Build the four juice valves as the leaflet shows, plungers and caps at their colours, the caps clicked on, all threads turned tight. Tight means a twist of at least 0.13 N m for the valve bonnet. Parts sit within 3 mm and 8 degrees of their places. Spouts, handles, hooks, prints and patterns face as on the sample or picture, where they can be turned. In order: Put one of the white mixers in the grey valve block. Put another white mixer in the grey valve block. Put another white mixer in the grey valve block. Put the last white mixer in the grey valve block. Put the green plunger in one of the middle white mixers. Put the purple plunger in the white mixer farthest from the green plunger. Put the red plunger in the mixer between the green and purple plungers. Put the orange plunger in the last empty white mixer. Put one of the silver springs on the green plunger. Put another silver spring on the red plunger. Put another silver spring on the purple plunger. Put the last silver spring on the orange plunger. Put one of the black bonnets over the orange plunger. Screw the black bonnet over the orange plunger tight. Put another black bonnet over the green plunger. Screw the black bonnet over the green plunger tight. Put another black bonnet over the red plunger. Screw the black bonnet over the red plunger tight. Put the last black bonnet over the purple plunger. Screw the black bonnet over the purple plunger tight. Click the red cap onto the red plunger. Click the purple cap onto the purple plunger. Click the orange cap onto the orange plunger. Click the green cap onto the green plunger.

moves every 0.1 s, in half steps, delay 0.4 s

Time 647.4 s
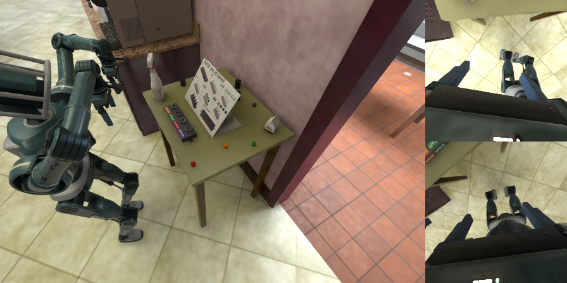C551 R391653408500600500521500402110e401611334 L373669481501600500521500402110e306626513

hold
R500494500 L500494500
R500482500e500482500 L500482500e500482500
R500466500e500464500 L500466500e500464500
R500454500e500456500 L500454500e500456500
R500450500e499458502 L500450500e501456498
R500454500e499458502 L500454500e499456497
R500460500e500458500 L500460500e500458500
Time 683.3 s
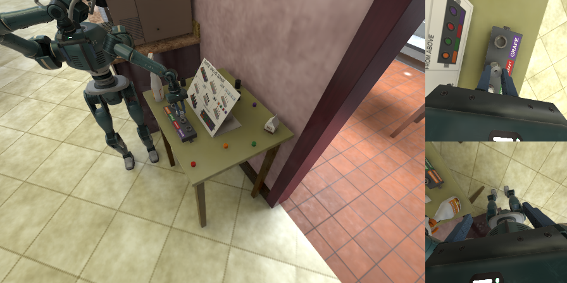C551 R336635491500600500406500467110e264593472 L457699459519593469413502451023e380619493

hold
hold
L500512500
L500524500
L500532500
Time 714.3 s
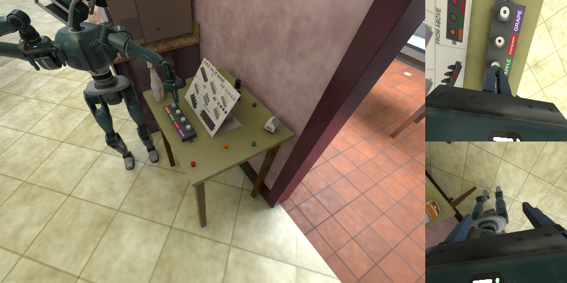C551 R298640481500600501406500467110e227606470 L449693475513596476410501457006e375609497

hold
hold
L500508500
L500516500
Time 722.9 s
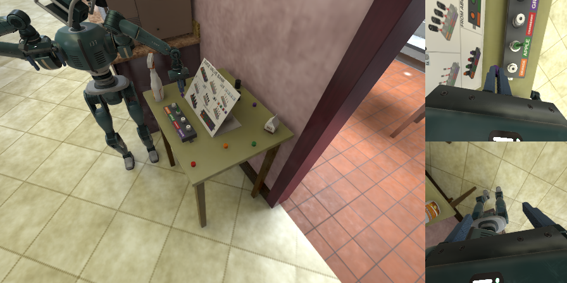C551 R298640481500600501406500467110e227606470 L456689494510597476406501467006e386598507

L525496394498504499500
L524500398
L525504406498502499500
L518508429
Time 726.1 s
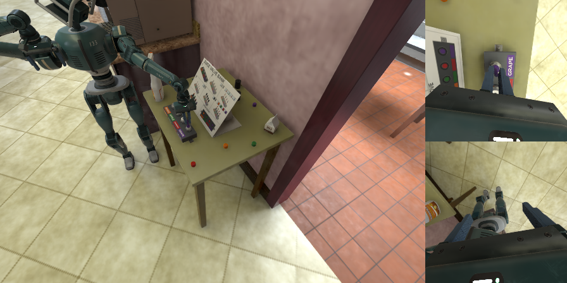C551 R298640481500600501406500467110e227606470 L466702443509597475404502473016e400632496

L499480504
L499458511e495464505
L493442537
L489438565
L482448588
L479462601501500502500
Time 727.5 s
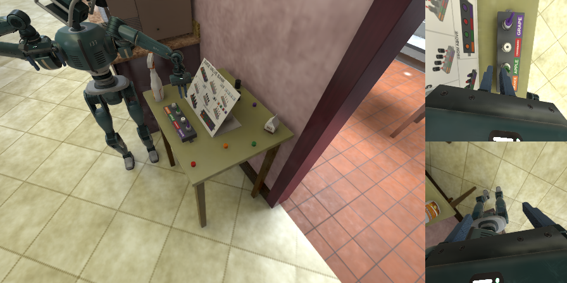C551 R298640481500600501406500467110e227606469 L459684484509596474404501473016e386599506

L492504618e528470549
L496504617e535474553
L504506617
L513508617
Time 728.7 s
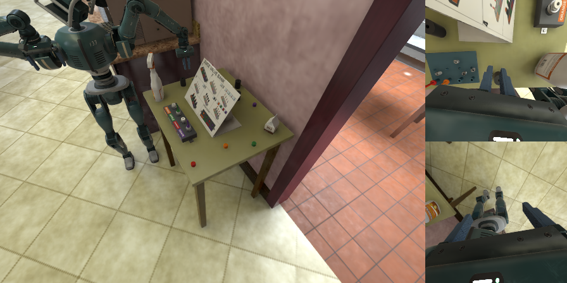C551 R298640481500600501406500467110e227606469 L461687558508596474404501473016e409586539

L584522573
L583522571
L580522566
L572524559
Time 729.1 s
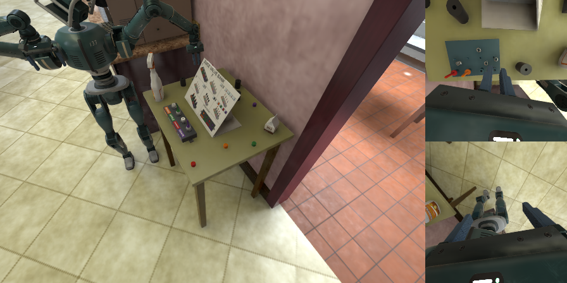C551 R298640481500600501406500467110e227606469 L479691580508597475404500473016e427599556

L553526544
L534522526
L517512510
hold
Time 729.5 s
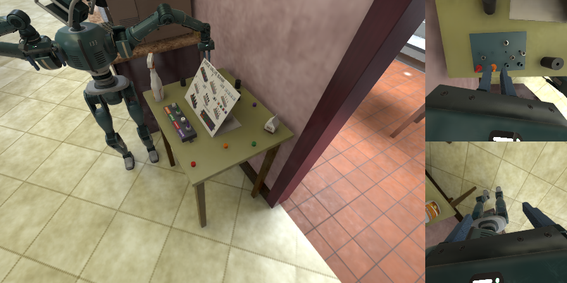C551 R298640481500600501406500467110e227606470 L495696593507597475404500473019e436611567

hold
hold
hold
hold
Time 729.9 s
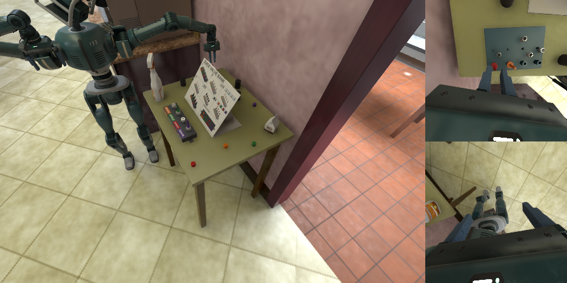C551 R298640481500600501406500467110e227606470 L503701600507597475404500473019e440622575

hold
L500514500
L500528500
L501538502
L501538502
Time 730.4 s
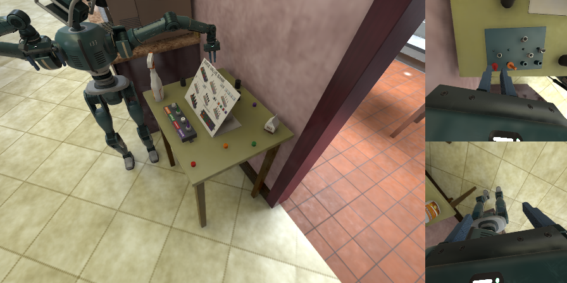C551 R298640481500600501406500467110e227606470 L503700600508597475404501473019e440622575

L500536500
L500528500
L500516500
hold
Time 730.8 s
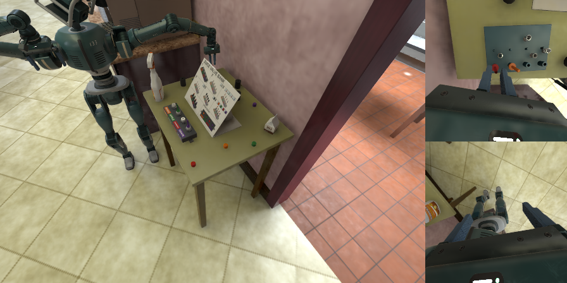C551 R298640481500600501406500467110e227606470 L503707600507597475404500473019e440625576

hold
L500500500500498500488
hold
hold
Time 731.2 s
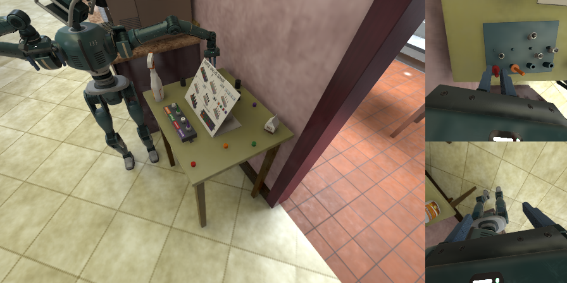C551 R298640481500600501406500467110e227606470 L503712600508597475404501473019e441628577

hold
hold
hold
L500500500500500500497
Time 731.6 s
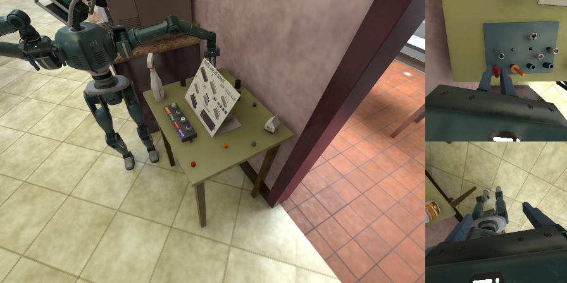C551 R298640481500600501406500467110e227606470 L503712600508597475404501472019e441628577

hold
hold
L500480500500500500506
L498458501
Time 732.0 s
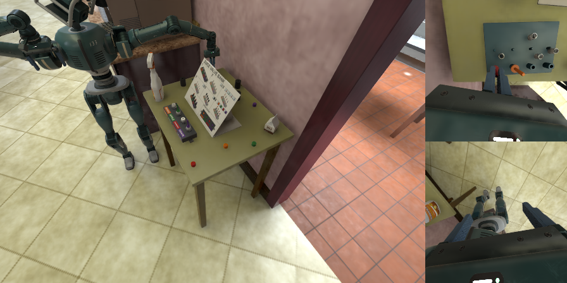C551 R298640481500600501406500467110e227606470 L503712600508597475404501472006e441628577

L495432495
L488414487
L474408472e473424462
L459416457500498500500
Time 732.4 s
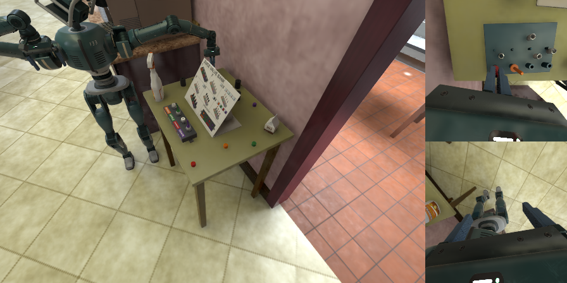C551 R299640481500600501406500467110e227606470 L503709600508597475404500472006e441627576

L445432442
L434448431501498502500
L430464424501498502500
L425474421499498502500
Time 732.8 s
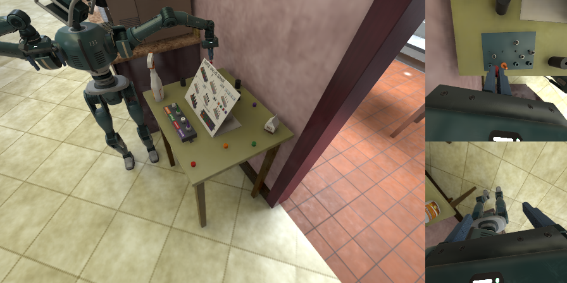C551 R299640481500600501406500467110e227606470 L499690596509597475404501472006e437615570

L422484419499496502500e434450433
L424490417500496500500e431458436
L429496412500498500500e430468434
L433498406501498502500e430478432
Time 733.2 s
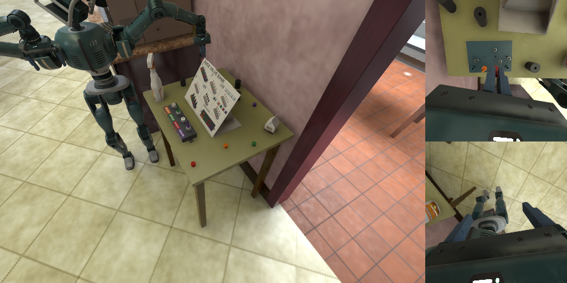C551 R298640481500600501406500467110e227606469 L484680581509597476405502470006e426598554

L441498402501496502500
L448500400498496501500
L458502397498496501500
L465504393
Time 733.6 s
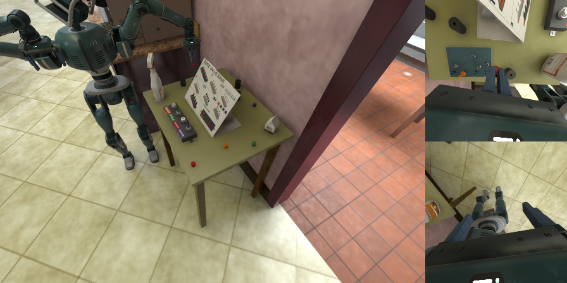C551 R298640481500600501406500467110e227606470 L468678562510596476406502467006e411588539

L474508389501496502500e442516445
L483508389
L491508389498496501500
L497510387
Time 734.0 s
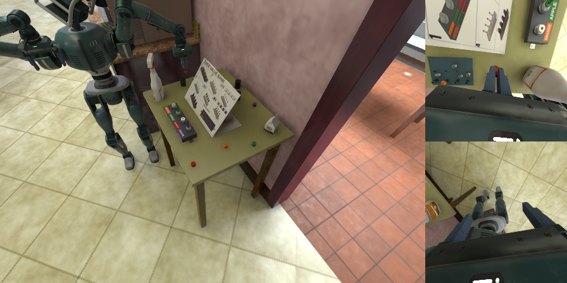C551 R298640481500600501406500467110e227606470 L456678536511596476407502464006e392588521

L503512387498498499500
L507514388499496498500e482534465
L510514390500496500500
L510514392498496501500
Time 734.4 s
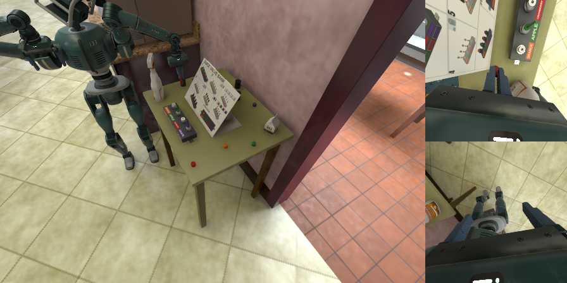C551 R298640481500600501406500467110e227606470 L454679514511597476408501461006e384592512

L511516395
L512518397499498498500
L511518402499496498500
L509520411
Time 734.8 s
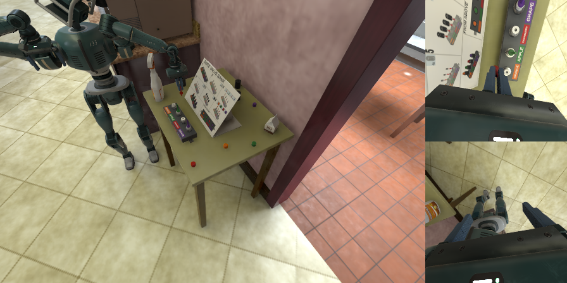C551 R298640481500600501406500467110e227606470 L455682489512597477409501459006e379601503

L508520436498498501500e518528489
L506518461
L504510482
L501504496
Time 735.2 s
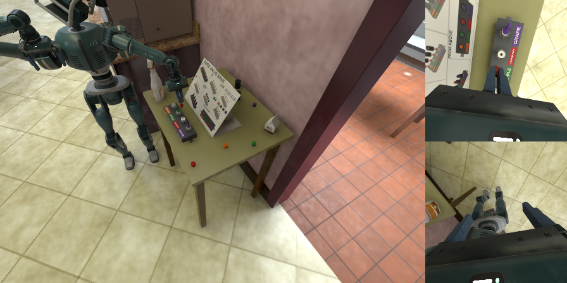C551 R298640481500600501406500467110e227606470 L457687464513597477410502457006e381614496

hold
hold
hold
hold
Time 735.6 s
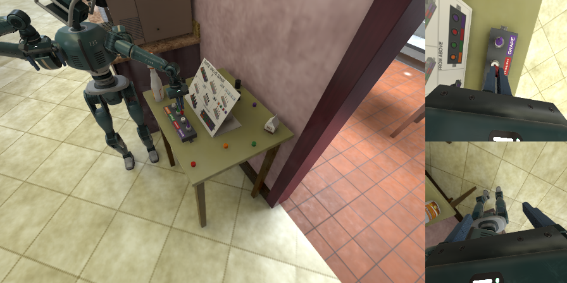C551 R298640481500600501406500467110e227606470 L458690459513596477410501456006e383616495

hold
L500512500
L500524500
L500532500
L502532499
L500526500
L500518500
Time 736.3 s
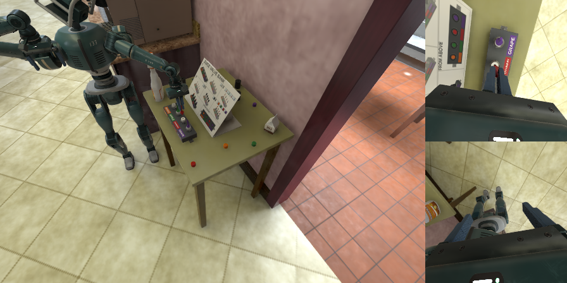C551 R298640481500600501406500467110e227606469 L458690459513596477410501456006e383617495

hold
L500502500
hold
hold
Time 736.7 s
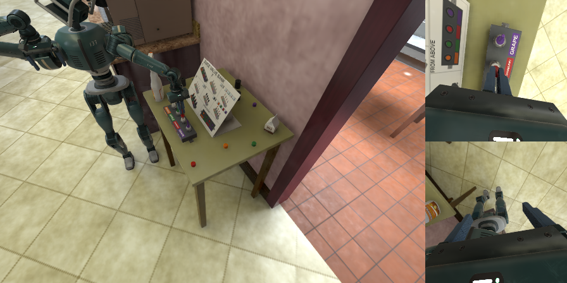C551 R298640481500600501406500467110e227606469 L458697459512596477410501457006e384620494

L500510500
L500518500
L500518500
L500514500500500500510
L500508500
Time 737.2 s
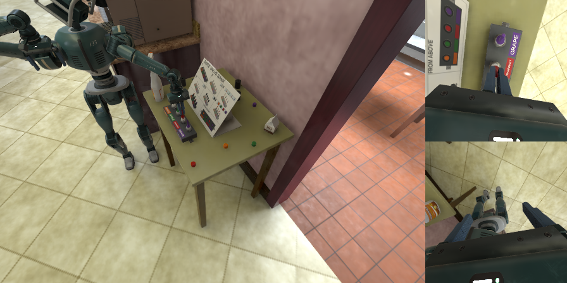C551 R298640481500600501406500467110e227606469 L458698459512596477410501456006e384620493

hold
hold
hold
hold
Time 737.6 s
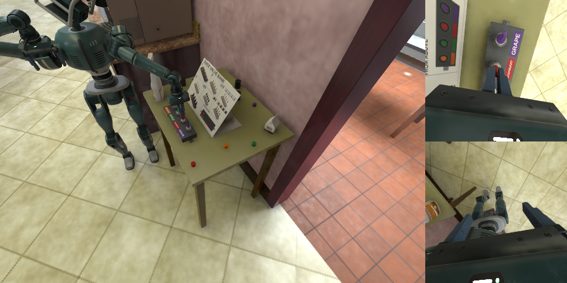C551 R298640481500600501406500467110e227606469 L458702459512596477410501457011e385622493

L499480502
L498458509
L494440533500502500500
L489432561500504500500e479440522
L483442583500508500500e479434529
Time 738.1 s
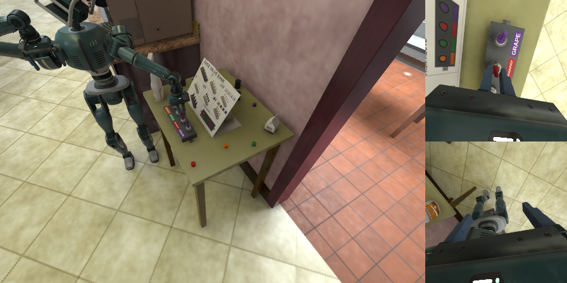C551 R299640481500600501406500467110e227606469 L458701459512596477410501457016e384622493

L481458600500508500500e481440530
L480474609502508499500e488446532
L478484611502510501500
L479492613502510501500
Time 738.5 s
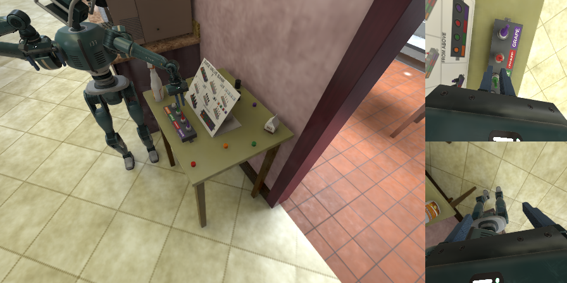C551 R298640481500600501406500467110e227606469 L456688468512596476409501458016e381613496

L482496617502508501500
L486500618500508500500e524460541
L490502617500510500500e535460546
L498504616502510501500e546468548
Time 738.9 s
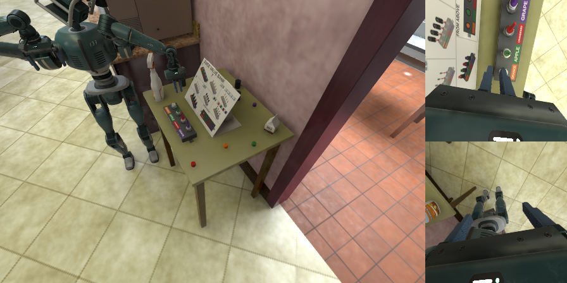C551 R298640481500600501406500467110e227606470 L452683492510596475406501465016e378601503

L507506618502510501500
L517508616502510499500
L526510613502510499500
L538514610500510500500e580498567
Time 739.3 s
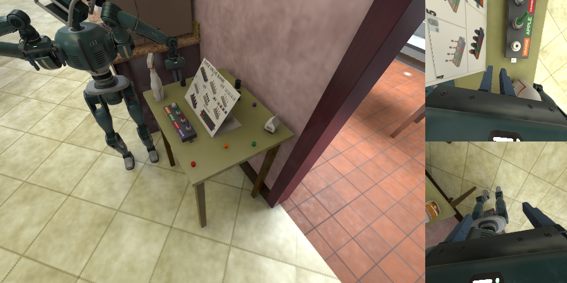C551 R298640481500600501406500467110e227606469 L449683518509596474404501471016e383592512

L549516605500510500500e584506573
L558516600502510499500e581518569
L565518594502510499500
L571520588500510500500
